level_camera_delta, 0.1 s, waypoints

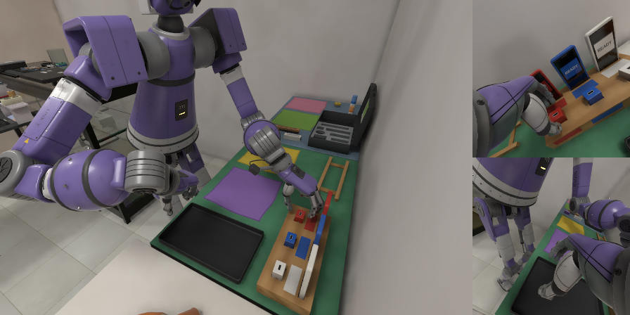R -164 434 442, -15 99 8, 47 -1 88, 64, tips 15 8 124, 24 86 126, 6 87 125, -10 41 66. L 175 479 449, 10 99 -6, -87 12 47, 44, tips 15 -18 125, 23 -76 126, 6 -76 125, -10 -40 66. Base. Camera 1351, -1 55 83, 100 2 0

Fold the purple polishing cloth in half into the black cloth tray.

R500500500499500500501t500500500i500500500m500500500r500500500 L496492506501523500520t500509500i500491500m500491500r500500500 B499500500
